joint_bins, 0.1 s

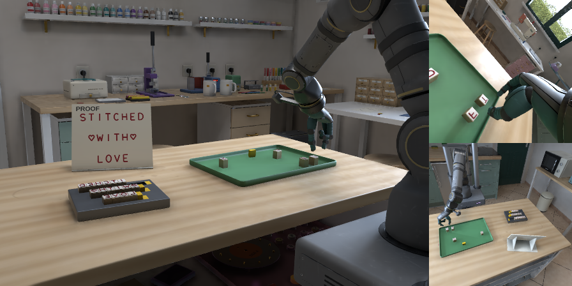R joints -10 22 -24 106 -36 51 98, 465 -172 59, 0 1 -100, 5 -100 -1, 17, tips 13 19 104, 13 60 105, 6 37 62. Torso joints 447. Base. Camera -278 638 307, 82 -53 -22, -54 -84 1

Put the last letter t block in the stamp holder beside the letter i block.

129 132 129 124 129 128 127 56 128 128 128 128 128 128 128 128 128 128 128 128 128
